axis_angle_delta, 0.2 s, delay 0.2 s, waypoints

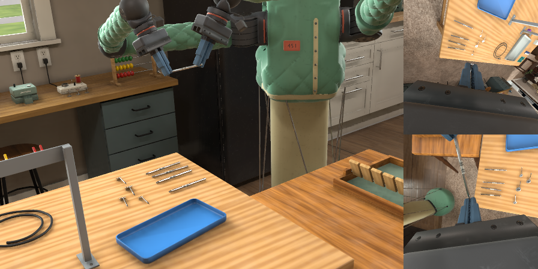R 693 -437 1099, 11 43 -90, 88 -46 -11, 2. L 751 -326 1136, 29 -39 -87, 70 -54 48, 5. Camera 2005 -106 1402, -92 -17 -36, -15 99 -6

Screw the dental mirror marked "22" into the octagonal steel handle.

right position: 0.1 -0.1 -0.1; rotation: 0.48 0.84 0.26 11.6; gripper: 0.0
left position: -0.1 0.2 -0.1; rotation: -0.47 -0.84 -0.29 8.6; gripper: 0.0
